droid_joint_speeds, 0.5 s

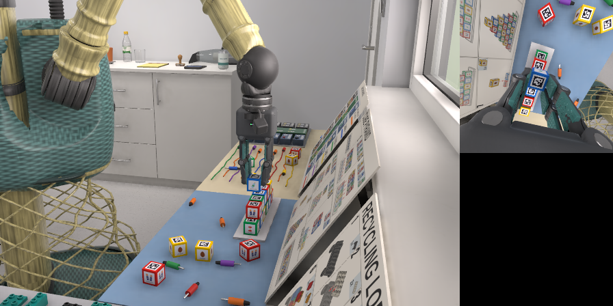R joints 156 19 -50 113 11 -38 -118, 454 -698 828, 0 -1 -100, -85 53 0, 29. Torso joints 431. Base. Camera 111 -1584 1168, 29 91 -29, 95 -30 0

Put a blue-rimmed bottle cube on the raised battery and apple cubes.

[-0.03, 0.02, 0.02, 0.00, 0.00, 0.05, 0.01, 0.83, 0.000, 0.000, 0.000, 0.000]
